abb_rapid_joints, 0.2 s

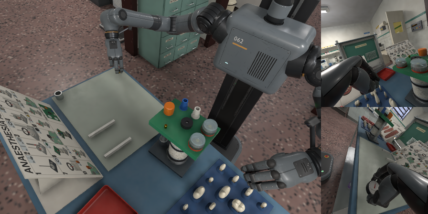R joints -27 50 44 114 94 -93 -55, 334 -513 56, 0 0 -100, 65 76 0, 37, tips 17 19 124, 26 73 125, 6 72 125, -13 40 60. L joints 11 43 7 135 66 -68 22, 529 177 236, 23 -53 -82, -84 32 -44, 0, tips 15 -38 123, 24 -49 124, 6 -50 124, -13 -51 121. Torso joints 610. Base. Camera 849 101 723, -53 -35 -77, -62 78 7
T_ROB_R: MoveAbsJ [-27.3,49.8,44.2,114.3,94.3,-93.2,-55.0], vmax, fine, tool0;
T_ROB_R: g_MoveTo 36.8;
T_ROB_R: Set_thumb [16.7,19.2,123.5];
T_ROB_R: Set_index [25.9,72.7,124.8];
T_ROB_R: Set_middle [5.6,72.2,124.7];
T_ROB_R: Set_ring [-13.2,40.1,60.5];
T_ROB_L: MoveAbsJ [11.5,42.6,7.3,135.4,66.0,-67.9,22.4], vmax, fine, tool0;
T_ROB_L: g_MoveTo 0.0;
T_ROB_L: Set_thumb [15.4,-38.3,122.6];
T_ROB_L: Set_index [23.6,-48.9,124.3];
T_ROB_L: Set_middle [5.6,-50.1,124.0];
T_ROB_L: Set_ring [-13.0,-51.5,121.0];
Set_torso [610.0];
Set_base [0.0,0.0,0.0];

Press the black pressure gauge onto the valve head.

T_ROB_R: MoveAbsJ [-26.9,50.9,45.9,114.6,95.7,-94.7,-53.5], vmax, fine, tool0;
T_ROB_R: g_MoveTo 21.9;
T_ROB_R: Set_thumb [17.6,31.3,121.7];
T_ROB_R: Set_index [24.9,65.1,123.5];
T_ROB_R: Set_middle [5.6,66.2,122.7];
T_ROB_R: Set_ring [-13.2,40.6,58.4];
T_ROB_L: Set_thumb [15.8,-41.2,122.4];
T_ROB_L: Set_index [23.6,-51.7,124.3];
T_ROB_L: Set_middle [5.6,-49.9,123.3];
T_ROB_L: Set_ring [-13.5,-52.1,121.1];
